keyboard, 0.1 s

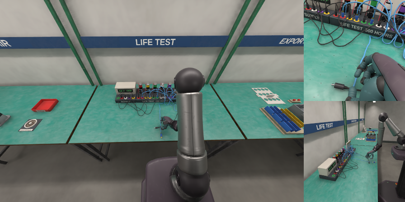R 73 739 406, -49 87 -1, -3 0 100, 11, tips 18 28 106, 18 65 108, 6 43 74, -10 40 66, -22 39 60. Base. Camera 783, 0 74 67, 100 0 0

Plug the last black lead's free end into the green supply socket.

> a11 f8 s1 q2
